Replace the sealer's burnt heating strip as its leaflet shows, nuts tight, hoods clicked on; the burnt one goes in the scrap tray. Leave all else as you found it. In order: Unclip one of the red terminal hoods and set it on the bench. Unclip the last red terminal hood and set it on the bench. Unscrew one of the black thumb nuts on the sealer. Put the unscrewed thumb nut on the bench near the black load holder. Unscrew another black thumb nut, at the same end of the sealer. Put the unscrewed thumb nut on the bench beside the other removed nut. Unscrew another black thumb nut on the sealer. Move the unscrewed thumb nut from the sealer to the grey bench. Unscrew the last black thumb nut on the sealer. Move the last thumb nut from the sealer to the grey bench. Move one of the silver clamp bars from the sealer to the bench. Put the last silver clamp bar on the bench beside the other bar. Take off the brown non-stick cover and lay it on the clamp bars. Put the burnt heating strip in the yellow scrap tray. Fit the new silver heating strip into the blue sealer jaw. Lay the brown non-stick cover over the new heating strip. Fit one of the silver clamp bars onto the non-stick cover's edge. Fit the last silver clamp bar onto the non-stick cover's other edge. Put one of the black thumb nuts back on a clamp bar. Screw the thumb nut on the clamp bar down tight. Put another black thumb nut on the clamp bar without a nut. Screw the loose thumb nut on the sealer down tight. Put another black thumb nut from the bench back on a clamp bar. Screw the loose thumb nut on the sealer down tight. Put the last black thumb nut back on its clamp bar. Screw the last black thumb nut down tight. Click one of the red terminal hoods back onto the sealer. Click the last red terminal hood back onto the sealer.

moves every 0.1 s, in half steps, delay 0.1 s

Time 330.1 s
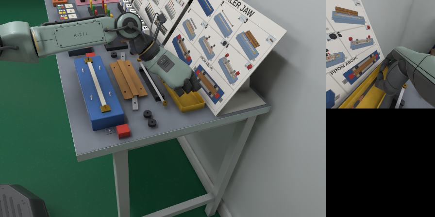C543 R526627416541585534565499424001t523541629i525569631m508554576r486552567e401575383

R503522501493504500500
R501524502
R498522501
R499522498
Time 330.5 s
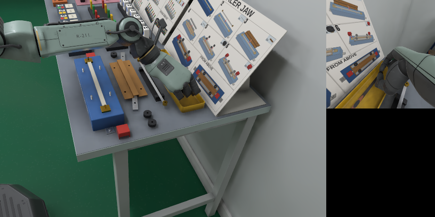C543 R527631416541586530564497423001t523541629i525569631m508554576r486552567e403574385

R500520500t502516491i503485491
R500512500t501506497i501495497
Rt500499500i501500500
Ri500501500
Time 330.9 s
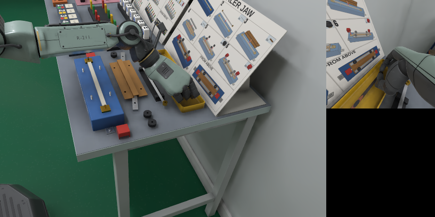C543 R527633416541586530564496423001t523541629i524569631m508554576r486552567e403573385

Rt500499500
Rt500498500i500502500
Rt500496500i500504500
Rt500495500i500506500m500499504r501498503
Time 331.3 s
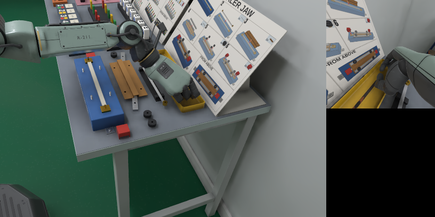C543 R527633416541586529564496423003t523540628i525570631m508554576r486552567e403573385

Rt500498500i499505500m500498508r501496506
Rm500498509r501498508
Rm500500507r500499509
Rm500501506r500501514
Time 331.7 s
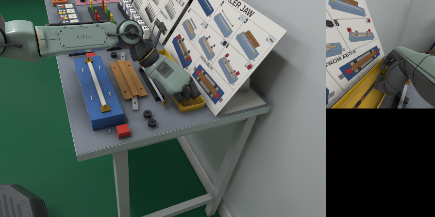C543 R526633416541586529564496423007t523537628i524576631m508551584r487548572e403573385

hold
Rr500501510
Rm500500501r500502506
R498510497503498501500r500501504
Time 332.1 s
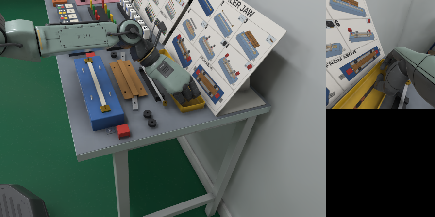C543 R527633416541586529564495423008t522537628i524576631m508552589r486548584e404573386

R496490498501496502500r500502502
R494472499501494502500t500501500i500498499m500500501r500500497
R484468508495480503500t500504500i500496499r500500494
R470480517488466508500t500504499i500495498m500500499r500499494
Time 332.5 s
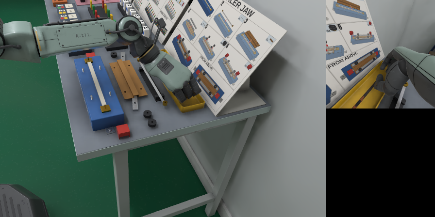C543 R526629416538587530567496426007t523538628i524575631m508552589r486549585e402574385

R465492520484462508500t500499500i500499500m499500500
R468496521481460508500t500501501i500499501
R468500521480460506500t500504498i501495498m500500499r500500498
R467500519482460505500t500500501i500499500m500500501r500500499
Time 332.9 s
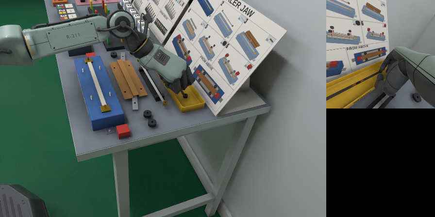C543 R517628421524593527586492450003t522539629i524572631m507552589r486548580e397578382

R464502519483460504500t500501499i500498499m500501500
R465498520481458500500t500499501i500503501m500500501
R465500520480458499500i500502501
R467500522482460498500
